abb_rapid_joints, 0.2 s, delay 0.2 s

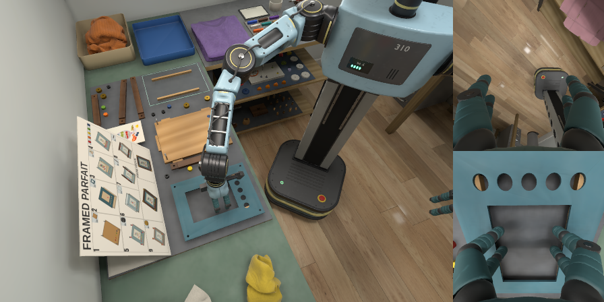R joints 82 35 -111 53 100 -67 -28, 586 -315 812, 0 0 -100, 71 71 0, 73, tips 19 -45 131, 19 44 131, -19 44 131, -19 -44 131. L joints 93 69 -84 109 -86 97 -50, 447 310 1020, 0 0 -100, 0 -100 0, 112, tips 19 66 131, 19 -66 131, -19 -66 131, -19 66 131. Torso joints 704. Base. Camera 880 -138 1636, -49 -23 -84, -42 91 -1
T_ROB_R: MoveAbsJ [82.5,34.7,-110.5,52.8,100.3,-66.6,-27.9], vmax, fine, tool0;
T_ROB_R: g_MoveTo 73.1;
T_ROB_R: Set_thumb [18.6,-44.9,131.0];
T_ROB_R: Set_index [18.6,44.4,131.3];
T_ROB_R: Set_middle [-18.6,44.4,131.3];
T_ROB_R: Set_ring [-18.6,-44.4,131.3];
T_ROB_L: MoveAbsJ [92.7,69.0,-84.3,108.6,-86.5,97.4,-50.1], vmax, fine, tool0;
T_ROB_L: g_MoveTo 111.7;
T_ROB_L: Set_thumb [18.6,66.1,131.0];
T_ROB_L: Set_index [18.6,-66.1,131.0];
T_ROB_L: Set_middle [-18.6,-66.1,131.0];
T_ROB_L: Set_ring [-18.6,66.1,131.0];
Set_torso [703.6];
Set_base [0.0,0.0,0.0];

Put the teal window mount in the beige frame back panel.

T_ROB_R: MoveAbsJ [81.9,34.4,-110.4,52.1,100.2,-66.2,-28.1], vmax, fine, tool0;
T_ROB_R: g_MoveTo 73.2;
T_ROB_R: Set_thumb [18.6,-44.7,131.0];
T_ROB_R: Set_index [18.6,44.9,131.3];
T_ROB_R: Set_middle [-18.6,44.9,131.3];
T_ROB_R: Set_ring [-18.6,-44.8,131.3];
Set_base [0.0,-0.2,0.0];
